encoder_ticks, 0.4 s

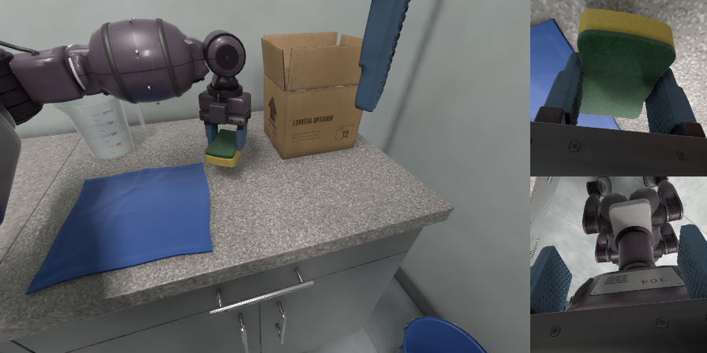R joints 128 40 -43 120 -61 114 -62, 458 1 299, 0 0 -100, 0 -100 0, 94. L joints 90 84 -51 106 94 -97 61, 676 338 77, -7 2 -100, 28 -96 -4, 54. Torso joints 106. Camera 304 41 339, 69 38 -61, 48 -88 0
3502,2505,1563,3414,1354,3346,1337,94,3073,3005,1465,3249,3122,948,2738,54,106

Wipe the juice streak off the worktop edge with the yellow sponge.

3501,2506,1563,3413,1354,3346,1337,94,3074,3004,1463,3108,3054,947,2397,52,106
